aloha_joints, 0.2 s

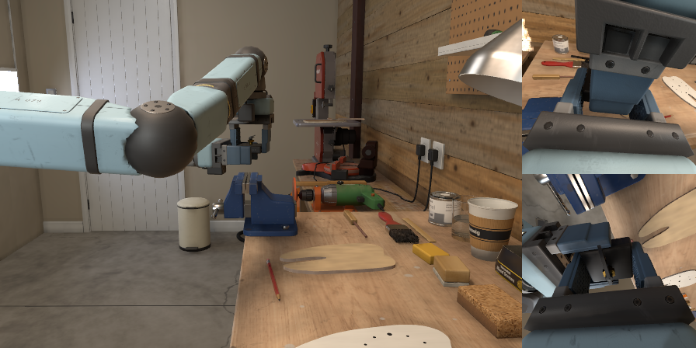R joints 81 46 -65 81 80 -107 -3, 688 -395 217, 0 0 -100, 56 -83 0, 55. L joints 71 -22 -77 48 -14 -11 78, 685 -392 202, 56 -83 0, -83 -56 0, 55. Torso joints 278. Camera 32 -1099 341, 69 70 -19, 72 -70 -1
[1.245, -0.377, -1.347, 0.833, -0.250, -0.192, 1.363, 0.59, 1.413, 0.810, -1.130, 1.406, 1.399, -1.873, -0.048, 0.58, 0.278]

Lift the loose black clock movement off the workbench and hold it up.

[1.245, -0.377, -1.347, 0.833, -0.250, -0.192, 1.362, 0.48, 1.413, 0.810, -1.130, 1.406, 1.399, -1.873, -0.047, 0.69, 0.278]
